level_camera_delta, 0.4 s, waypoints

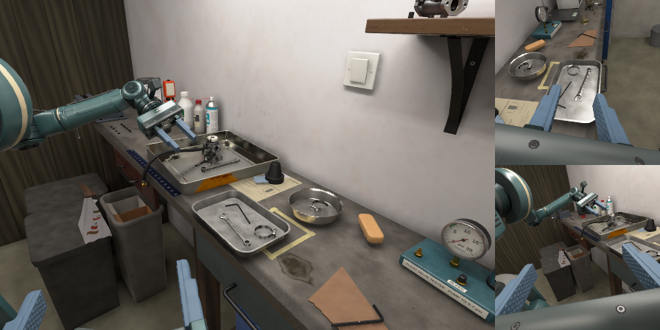R -111 209 182, -30 7 95, 95 -2 30, 110. L -153 256 686, 71 43 -56, -70 31 -65, 42. Camera 445, 1 42 91, 100 -3 0

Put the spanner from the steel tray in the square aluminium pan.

R500500500 L594555413521512546500
